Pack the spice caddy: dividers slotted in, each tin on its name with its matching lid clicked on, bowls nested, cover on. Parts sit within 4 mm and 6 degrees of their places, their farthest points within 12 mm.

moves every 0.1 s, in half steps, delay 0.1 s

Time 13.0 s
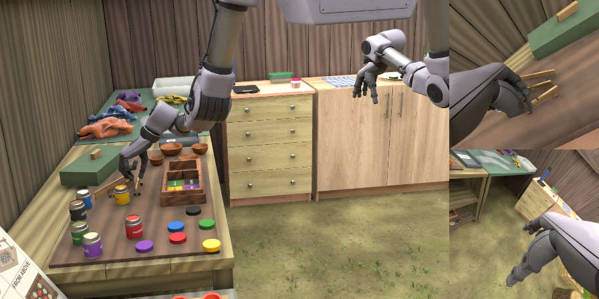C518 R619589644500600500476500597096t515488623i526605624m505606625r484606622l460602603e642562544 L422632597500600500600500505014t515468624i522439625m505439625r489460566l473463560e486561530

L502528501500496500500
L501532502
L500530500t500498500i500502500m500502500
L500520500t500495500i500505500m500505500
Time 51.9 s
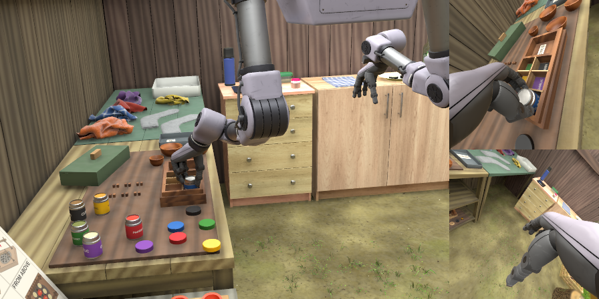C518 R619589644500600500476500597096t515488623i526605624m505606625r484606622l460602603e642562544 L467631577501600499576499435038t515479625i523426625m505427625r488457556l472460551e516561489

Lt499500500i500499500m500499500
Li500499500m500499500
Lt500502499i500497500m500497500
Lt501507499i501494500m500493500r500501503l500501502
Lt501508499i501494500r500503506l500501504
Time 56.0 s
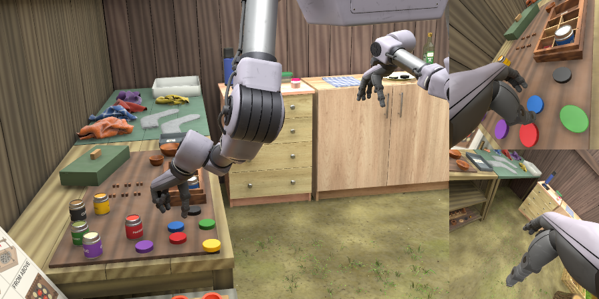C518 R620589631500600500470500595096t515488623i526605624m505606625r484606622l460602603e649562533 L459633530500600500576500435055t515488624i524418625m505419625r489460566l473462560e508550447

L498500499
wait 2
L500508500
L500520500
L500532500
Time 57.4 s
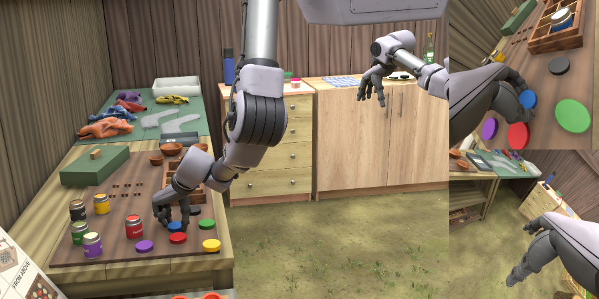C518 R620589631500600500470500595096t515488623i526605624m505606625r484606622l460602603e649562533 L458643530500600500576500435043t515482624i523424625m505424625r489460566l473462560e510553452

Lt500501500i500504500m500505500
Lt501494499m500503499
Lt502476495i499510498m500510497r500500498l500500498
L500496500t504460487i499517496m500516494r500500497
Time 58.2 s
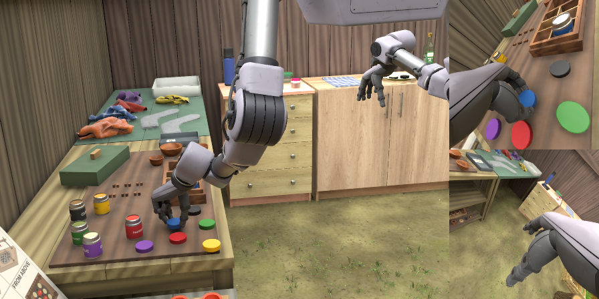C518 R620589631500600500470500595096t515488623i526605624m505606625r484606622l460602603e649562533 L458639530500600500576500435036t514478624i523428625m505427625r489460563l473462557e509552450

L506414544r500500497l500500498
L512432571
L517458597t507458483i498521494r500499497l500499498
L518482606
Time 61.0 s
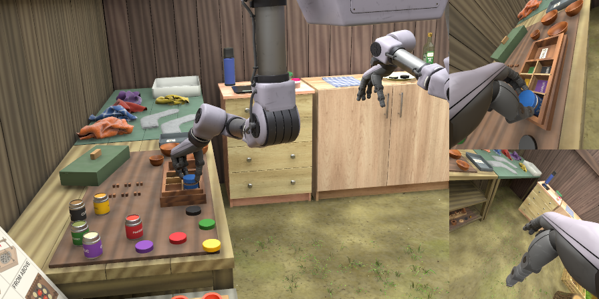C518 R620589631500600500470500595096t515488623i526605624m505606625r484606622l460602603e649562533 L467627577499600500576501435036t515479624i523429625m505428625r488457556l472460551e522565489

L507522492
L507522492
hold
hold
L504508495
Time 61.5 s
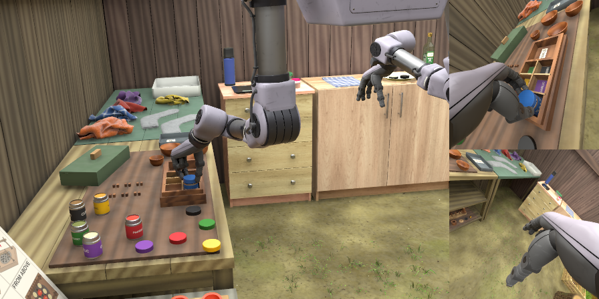C518 R620589631500600500470500595096t515488623i526605624m505606625r484606622l460602603e649562533 L467628577499600501576501435036t515479624i523429625m505428625r488457556l472460551e522565489

L501498498500500500500
L500496500
L500496500t503467489i499516496m500517494
Lt501488498i500506499m500506499
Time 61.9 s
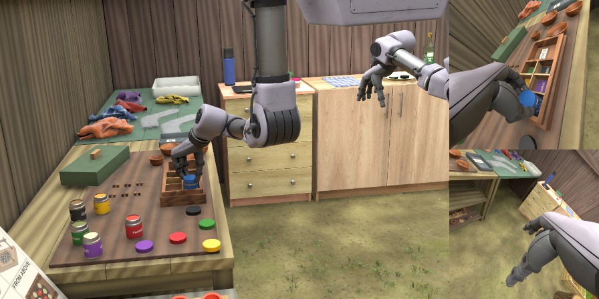C518 R620589631500600500470500595096t515488623i526605624m505606625r484606622l460602603e649562533 L467627577499600501576501435036t515479624i523428625m505428625r488457556l472460551e522565489

L499500502t500501500i500499500m500501500
Lm500500499
Li500499500m500499500
Lt500499500m500499500
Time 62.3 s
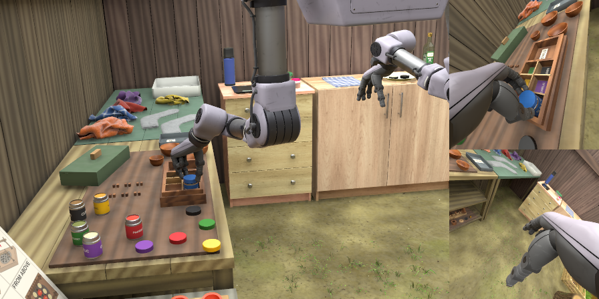C518 R620589631500600500470500595096t515488623i526605624m505606625r484606622l460602603e649562533 L467627577499600501576501435041t514482624i523426625m505426625r488457556l472460551e522565489

L500498500t500502500i500497500m500497500
L500486500t501507500i501493500m500493500r500501503l500501502
L499472496t501504500i500496500m500497500r500502505l500501504
L484464476500496500500t500504500i500495500m500496500r500501505l501502505
L466466452498492499500t500502500i500496500m500496500r500501506l500502505
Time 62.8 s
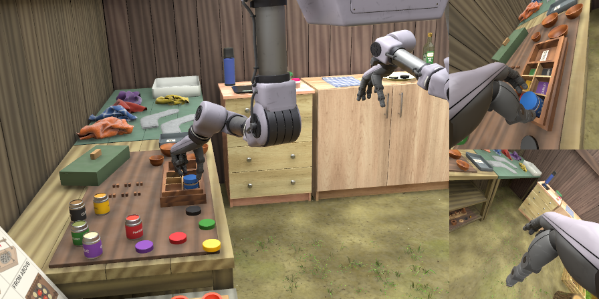C518 R620589631500600500470500595096t515488623i526605624m505606625r484606622l460602603e649562533 L467623577499600501576501435051t515486624i523421625m505421625r488459559l473461554e521565487

L451480433498488499500i500497500m500497500r500501505l500501504
L442494422500484500500m500499500r500501504l500500503
L441502419500484500500i500501500l500500502
L440502417500484500500r500500501
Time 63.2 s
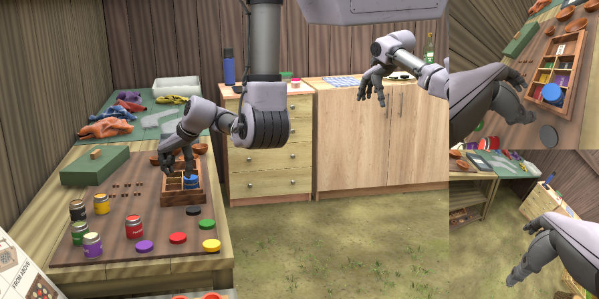C518 R620589631500600500470500595096t515488623i526605624m505606625r484606622l460602603e649562533 L458619564499600501581501441055t515488624i524418625m505418625r489460565l473462558e513563476

L440502417500484500500
L440502417500484500500
L440502417500484500500
L439502419500484500500
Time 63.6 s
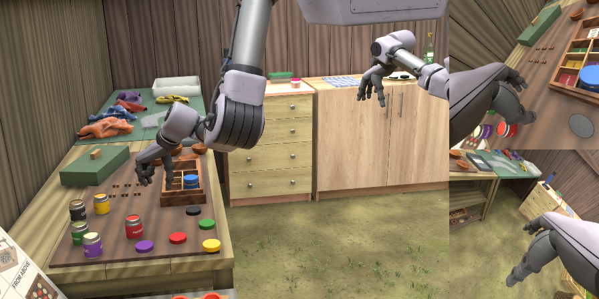C518 R620589631500600500470500595096t515488623i526605624m505606625r484606622l460602603e649562533 L443620545500600501588501453055t515488624i524419625m505418625r489460566l473463559e495553457

L440502417498482499500
L441502417498484499500
L441502417499484502500
L441502419499484502500
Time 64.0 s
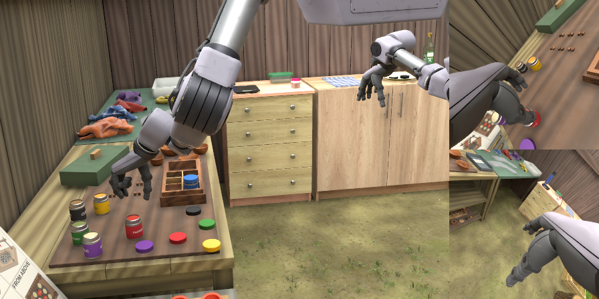C518 R620589631500600500470500595096t515488623i526605624m505606625r484606622l460602603e649562533 L431620529500600500593500462055t515488624i524419625m505418625r489460566l473463559e483542449

L440502417500484500500
L439502419500484500500
L442504422500484500500
L449508428500486500500
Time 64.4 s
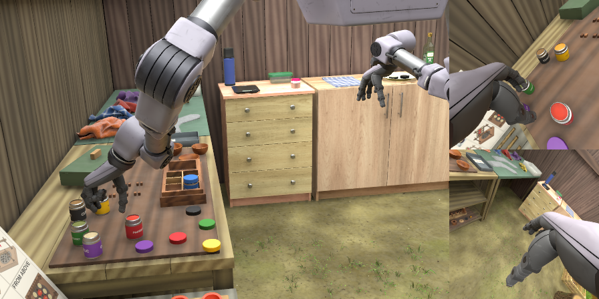C518 R620589631500600500470500595096t515488623i526605624m505606625r484606622l460602603e649562533 L416621510500600500597500475055t515488624i524419625m505418625r489460566l473463559e469525442

L466516452500490500500
L484522476
L497518495
L499508498
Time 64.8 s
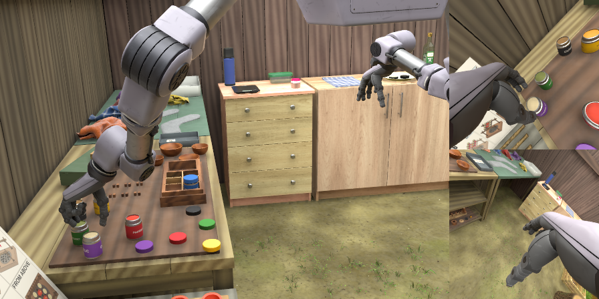C518 R620589631500600500470500595096t515488623i526605624m505606625r484606622l460602603e649562533 L410624501500600501598500481055t515488624i524419625m505418625r489460566l473463559e469525442

hold
hold
hold
L502510501
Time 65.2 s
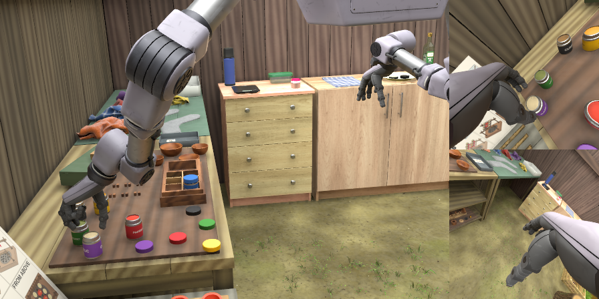C518 R620589631500600500470500595096t515488623i526605624m505606625r484606622l460602603e649562533 L410625501500600501598500481055t515488624i524419625m505418625r489460566l473463559e469526442

L502522501498498499500
L502532501
L502534501
L500530500
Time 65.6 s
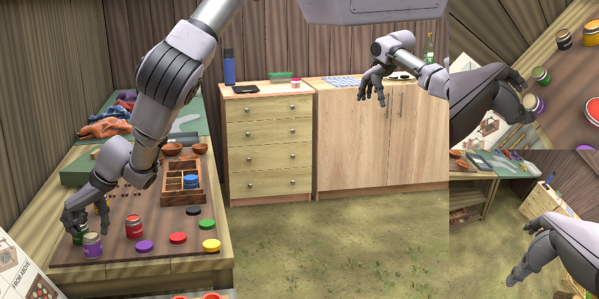C518 R620589631500600500470500595096t515488623i526605624m505606625r484606622l460602603e649562533 L410630501500600500598500482055t515488624i524419625m505418625r489460566l473463559e472531444

L500524500t500498500i500502500m500502500
L500516500t500495500i500505500m500505500
Lt500491500i499508500m500509500
Lt500489500i499510500m500510500
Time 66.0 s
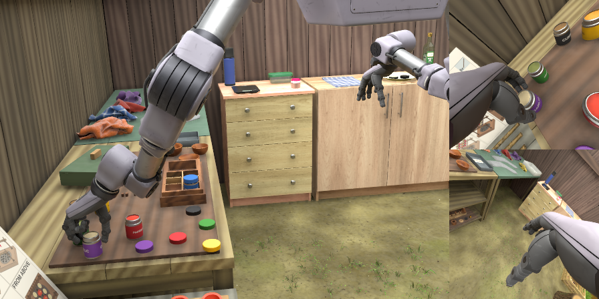C518 R620589631500600500470500595096t515488623i526605624m505606625r484606622l460602603e649562533 L410634501500600500598500482046t515484625i523423625m505423625r489460566l473463559e476536447

L498500499t500489500i499510500m500511500
Lt501491498i500504499m500504498
Lt502474492i499511497m500510495r500500497l500500498
Lt504459484i499518494m500517492
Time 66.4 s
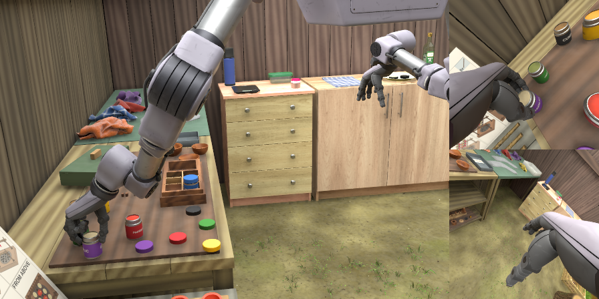C518 R620589631500600500470500595096t515488623i526605624m505606625r484606622l460602603e649562533 L410635501500600500598500482037t515479624i523428625m505427625r489460565l473463559e476536447

Lt504460484i498520494m500519493r500500497l500500497
Lt505459483i498523493m500522492r500500497
Ll500500498
L502492501t506460483r500500497l500500498
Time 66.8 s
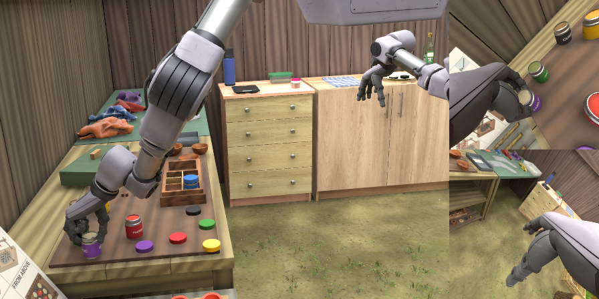C518 R620589631500600500470500595096t515488623i526605624m505606625r484606622l460602603e649562533 L410635501500600500598500482035t513477624i523428625m505427625r489460561l473463556e476536447

L502478501r500499497l500500498
L498452499
L498422501t507461485r500499498l500499498
L507412517500504500500
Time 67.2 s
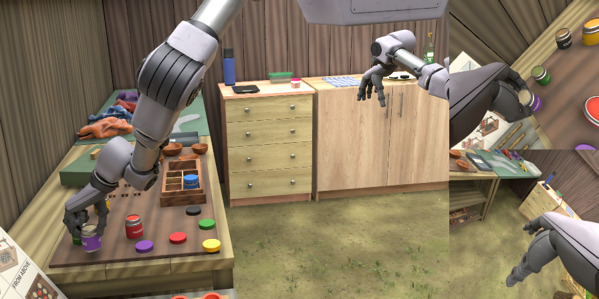C518 R620589631500600500470500595096t515488623i526605624m505606625r484606622l460602603e649562533 L410625501500600500598500482035t514477624i523428625m505427625r488459558l473462554e469525442

L523422540500508500500t506463485i498521494m500520492r500499498l500499498
L539444564500510500500t505463486m500519493
L547472579500512500500t505464486i498520494r500499499l500499499
L553492587500514500500t505465487i498520495
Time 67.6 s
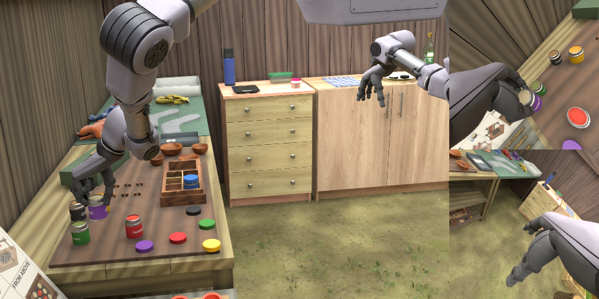C518 R620589631500600500470500595096t515488623i526605624m505606625r484606622l460602603e649562533 L417612513499600500597501475035t515478624i523428625m505428625r488458556l473461552e462517442

L556500590501516498500l500499499
L556500592501516498500
L552500589500516500500
L554500592500516500500t504466488i498519495m500518494l500499500
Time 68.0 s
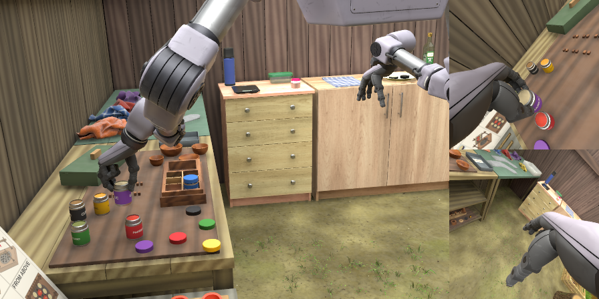C518 R620589631500600500470500595096t515488623i526605624m505606625r484606622l460602603e649562533 L428612529500600500594500466035t515478624i523428625m505428625r488458556l472460551e473533446

L556500592500516500500
L556498592502514501500t504467488m500517494
L553498587502514501500
L552500589500516500500t504468489
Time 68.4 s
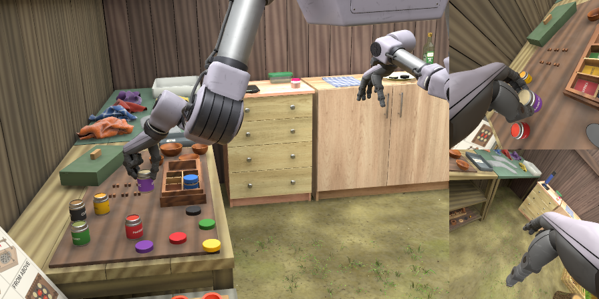C518 R620589631500600500470500595096t515488623i526605624m505606625r484606622l460602603e649562533 L441612551500600500589500454035t515478624i523428625m505428625r488458556l472459551e494555463

L554500592500516500500t504467489
L554500592500514500500t504466488m500518494
L553500587500514500500
L553500587501516498500
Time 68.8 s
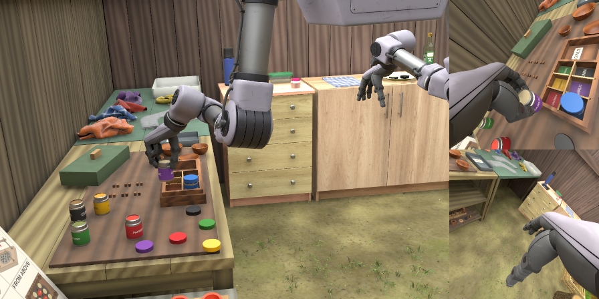C518 R620589631500600500470500595096t515488623i526605624m505606625r484606622l460602603e649562533 L452612568499600500584500446035t515478624i523428625m505428625r488458556l472459551e506563478

L552500589502516499500
L549508586502514501500
L546522575500512500500
L532532552500508500500
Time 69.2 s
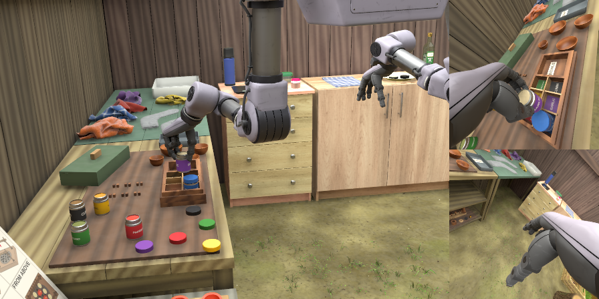C518 R620589631500600500470500595096t515488623i526605624m505606625r484606622l460602603e649562533 L465615588500600500577500436035t515478624i523428625m505428625r488458556l472459551e520565499

L514534523
L501526502
L499514498
hold
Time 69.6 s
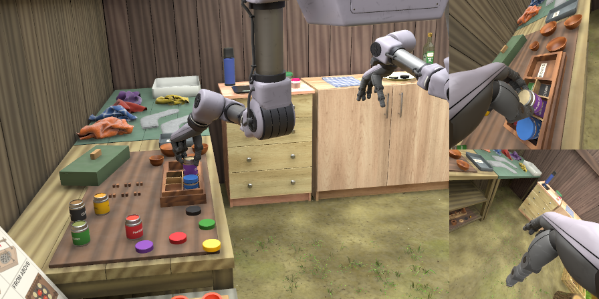C518 R620589631500600500470500595096t515488623i526605624m505606625r484606622l460602603e649562533 L466620591500600500576500435035t515478624i523428625m505428625r488458556l472459551e521565502

hold
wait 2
L499508498498502499500
L497518497
L499532498
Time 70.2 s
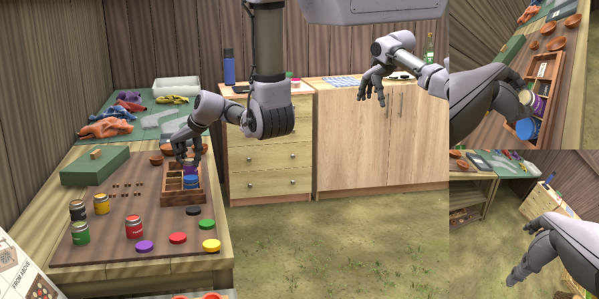C518 R620589631500600500470500595096t515488623i526605624m505606625r484606622l460602603e649562533 L466622591500600499575500434035t515478624i523428625m505428625r488458556l472459551e520565502

L500538500
L500536500
L500528500
L500516500
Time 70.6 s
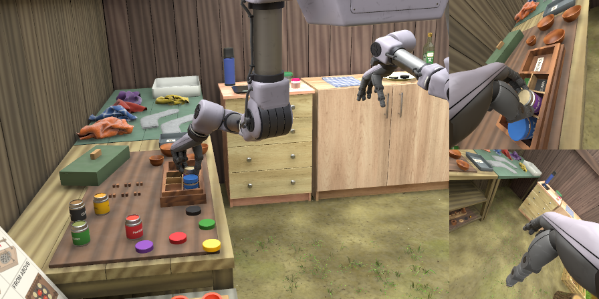C518 R620589631500600500470500595096t515488623i526605624m505606625r484606622l460602603e649562533 L466629590500600499575499434035t515478624i523428625m505428625r488458556l472459551e519565503

L500510500t502474492i499515496m500513495
L499502502t501491498i500505499m500505499
Lt501500500i500499500m500499500
Lt501500500
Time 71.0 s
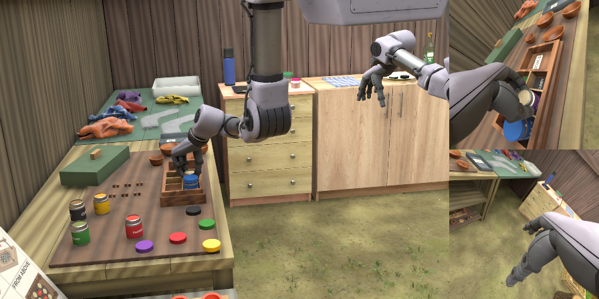C518 R620589631500600500470500595096t515488623i526605624m505606625r484606622l460602603e649562533 L466631590500600499575500434037t515480624i523428625m505428625r488458556l472459551e519565503

Li500499500m500499500
Lt500499500i500499500m500499500
Lt500502500i500497500m500497500
Lt500506500i501493500m500493500r500501503l500501502
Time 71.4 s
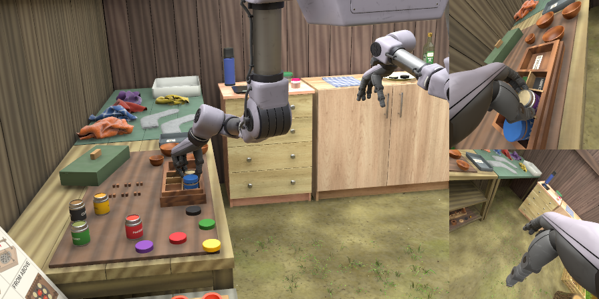C518 R620589631500600500470500595096t515488623i526605624m505606625r484606622l460602603e649562533 L466631590500600499575500434040t516481624i523426625m505426626r488458556l472459551e519565503

Lt500507500r500501505l501502505
Lt500504500i500497500m500497500r500501505l501503505
L500498500t499500500i500501500r500501506l500502505
L500488500m500501500r500501505l500501504
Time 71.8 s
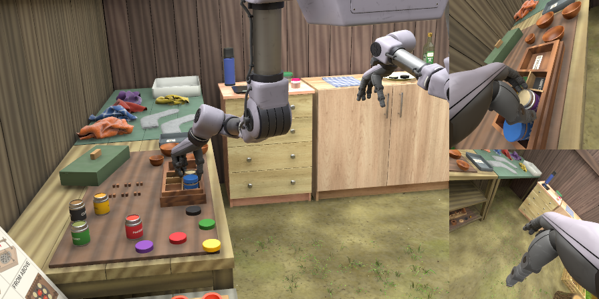C518 R620589631500600500470500595096t515488623i526605624m505606625r484606622l460602603e649562533 L466631590500600499575500434053t515487624i524420625m505420626r488459560l473462555e519565503

L499474498t500501500i500499500m500499500
L495460482500496500500t500502500i500498500m500498500
L489452461498492499500r500500501
L482464434498488499500
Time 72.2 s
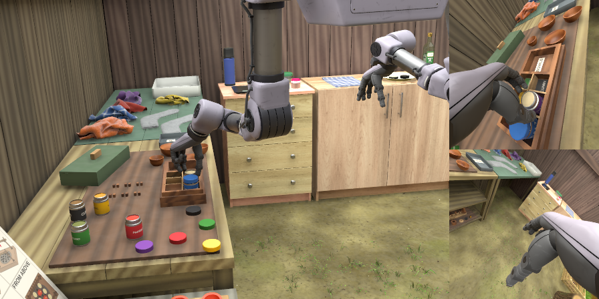C518 R620589631500600500470500595096t515488623i526605624m505606625r484606622l460602603e649562533 L465624588500600499577500436053t515487624i524419625m505419626r489460565l473463559e520565499

L476486413500486500500i500499500
L473500402500484500500
L472502400500482500500
L471500401500482500500
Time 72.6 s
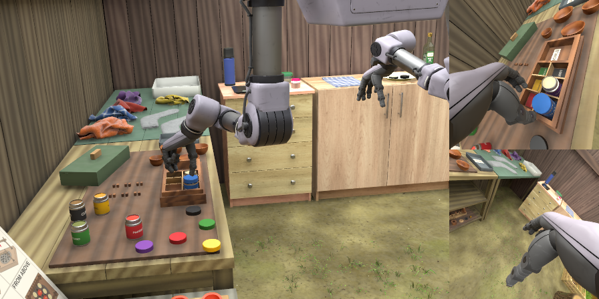C518 R620589631500600500470500595096t515488623i526605624m505606625r484606622l460602603e649562533 L460621570500600499583499445055t515488624i524418625m505418626r489460566l473463559e516564481

L471500401500482500500
L473500402500482500500
L472500400500482500500
L473500402500482500500
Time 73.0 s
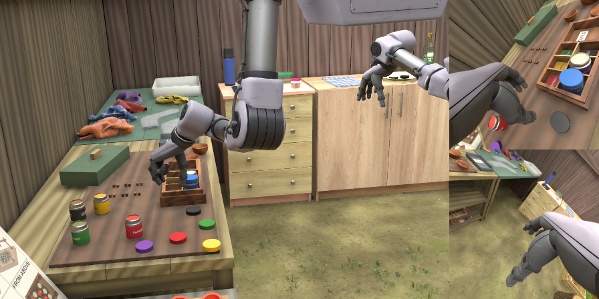C518 R620589631500600500470500595096t515488623i526605624m505606625r484606622l460602603e649562533 L454621549501600500590499456055t515488624i524418625m505418626r489460566l473463559e508558462

L471500401498482499500
L471500401498482499500
L473500402500482500500
L474502400499482502500
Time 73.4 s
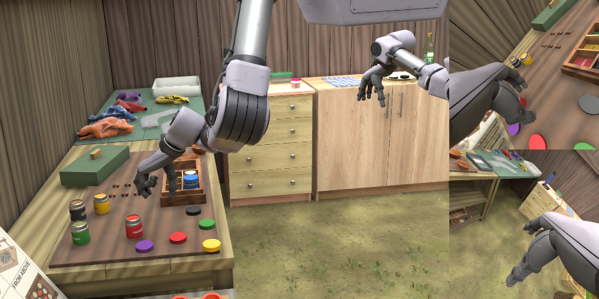C518 R620589631500600500470500595096t515488623i526605624m505606625r484606622l460602603e649562533 L447621528501600500595499469055t515488624i524418625m505418626r489460566l473463559e498546445

L473504402499484502500
L476524420500486500500
L482550436500488500500
L493556462
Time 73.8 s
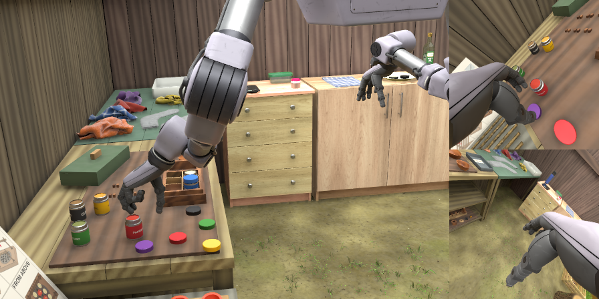C518 R620589631500600500470500595096t515488623i526605624m505606625r484606622l460602603e649562533 L441625508500600500598500480055t515488624i524418625m505418626r489460566l473463559e492536437

L500542487500498500500
L498524499
L499510502
L500502500
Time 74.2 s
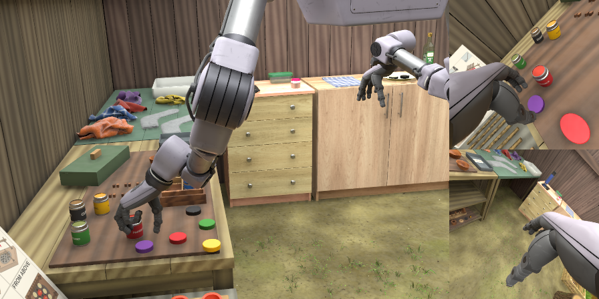C518 R620589631500600500470500595096t515488623i526605624m505606625r484606622l460602603e649562533 L441633505500600500598499482055t515488624i524418625m505418626r489460566l473463559e495540439

hold
hold
hold
L500510500
L499522502
